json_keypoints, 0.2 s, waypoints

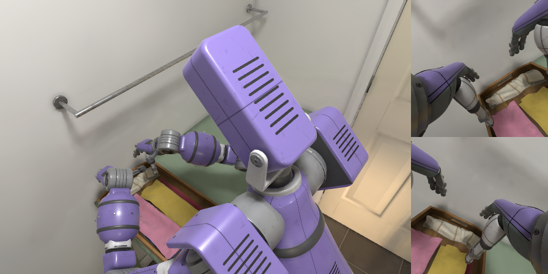R 594 -16 156, 16 9 -98, 99 -2 15, 96, tips 15 -12 123, 21 105 124, 4 106 126, -13 106 121. L 588 126 154, 16 -8 -98, -99 2 -16, 96, tips 15 12 123, 21 -105 124, 4 -106 125, -13 -106 122. Base. Camera -95 367 972, 51 -54 -68, -74 -67 -2
{"right": {"points": [575.5, -27.6, 273.7, 536.9, -15.2, 146.7, 651.5, -17.4, 164.7], "thumb": [15.1, -11.5, 123.1], "index": [20.9, 104.7, 124.5], "middle": [3.8, 106.4, 125.6], "ring": [-12.7, 106.4, 121.4]}, "left": {"points": [569.3, 135.2, 272.4, 531.2, 126.7, 145.0, 645.7, 124.8, 163.7], "thumb": [14.9, 11.7, 123.1], "index": [21.3, -104.8, 124.1], "middle": [3.8, -105.8, 125.1], "ring": [-12.7, -106.2, 121.9]}, "base": [0.0, 0.0, 0.000]}

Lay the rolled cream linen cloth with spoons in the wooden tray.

{"right": {"points": [532.8, -39.4, 303.8, 493.8, -27.3, 176.9, 608.5, -29.3, 194.5], "thumb": [14.9, -12.3, 123.5], "index": [21.2, 105.9, 124.5], "middle": [3.9, 106.7, 125.6], "ring": [-12.7, 106.4, 121.2]}, "left": {"points": [527.4, 137.2, 302.5, 488.8, 128.8, 175.2, 603.3, 126.9, 193.5], "thumb": [14.9, 11.6, 123.4], "index": [21.3, -104.8, 124.3], "middle": [3.9, -106.5, 125.0], "ring": [-12.6, -107.1, 122.0]}, "base": [0.3, 0.5, 0.000]}
